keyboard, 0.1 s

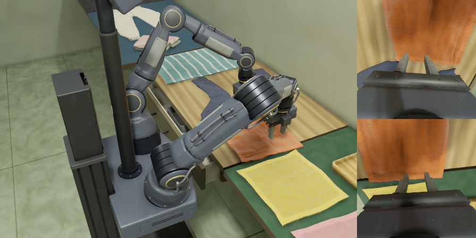R 340 819 1025, 5 99 13, 91 -10 40, 41. L 265 819 1200, 13 99 -5, -92 10 -37, 41. Base. Camera 1032, -2 59 81, 100 4 0

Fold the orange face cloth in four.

R> d19 f2 w10 k2 j1 L> d22 f2 w6 j2
